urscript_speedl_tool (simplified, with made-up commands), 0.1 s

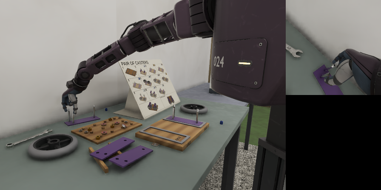R -313 247 825, 1 100 0, -85 0 52, 29, tips 13 11 104, 13 68 105, 5 37 63, -8 34 55, -17 33 50. Base. Camera 307, 0 21 98, 100 -1 0

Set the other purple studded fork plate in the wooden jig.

speedl(in_tool([-0.001, -0.001, 0.032, 0.00, 0.00, 0.00]), a=5)
rq_move(161)
set_thumb([0.000, 0.000, 0.000])
set_index([0.000, 0.000, 0.000])
set_middle([0.000, 0.000, 0.000])
set_ring([0.000, 0.000, 0.000])
set_little([0.000, 0.000, 0.000])
set_base([0.000, 0.000, 0.00])
